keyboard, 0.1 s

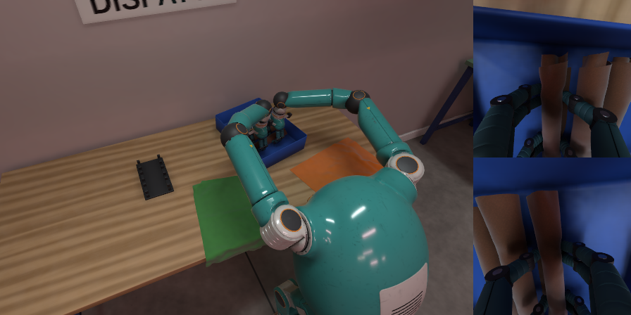R 185 949 1048, -6 99 10, 56 12 -82, 28, tips 0 -24 145, 12 20 146, -12 22 147. L 102 950 987, -6 99 9, -57 -11 82, 27, tips 0 23 146, 12 -20 147, -12 -22 147. Base. Camera 977, 1 72 69, 100 -1 0

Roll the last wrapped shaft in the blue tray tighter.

R> r2 s1 x15 L> r2 s1 x15
